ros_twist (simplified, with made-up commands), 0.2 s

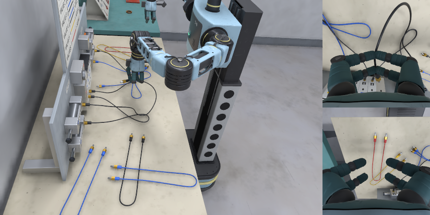R 288 -374 191, 0 0 -100, 1 100 0, 35, tips 19 -26 110, 19 26 110, -19 26 110, -19 -26 110. L 405 145 116, 9 4 -99, -22 97 2, 0, tips 19 4 109, 19 -7 109, -19 -5 108, -19 4 108. Base. Camera 483 1154 842, -17 -74 -65, -99 13 11

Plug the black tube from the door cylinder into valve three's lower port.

right_twist: {linear: {x: 0.000, y: -0.002, z: -0.001}, angular: {x: 0.00, y: 0.00, z: 0.00}}
right_gripper: {position: 0.036}
right_thumb: {thumb_x: 0.000, thumb_y: 0.000, thumb_z: 0.000}
right_index: {index_x: 0.000, index_y: 0.000, index_z: 0.000}
right_middle: {middle_x: 0.000, middle_y: 0.000, middle_z: 0.000}
right_ring: {ring_x: 0.000, ring_y: 0.000, ring_z: 0.000}
left_twist: {linear: {x: 0.173, y: -0.153, z: -0.078}, angular: {x: -0.02, y: -0.08, z: -0.61}}
left_gripper: {position: 0.000}
left_thumb: {thumb_x: 0.000, thumb_y: 0.000, thumb_z: 0.000}
left_index: {index_x: 0.000, index_y: 0.000, index_z: 0.000}
left_middle: {middle_x: 0.000, middle_y: 0.000, middle_z: 0.000}
left_ring: {ring_x: 0.000, ring_y: 0.000, ring_z: 0.000}
cmd_vel: {linear: {x: 0.000, y: 0.000}, angular: {z: 0.00}}
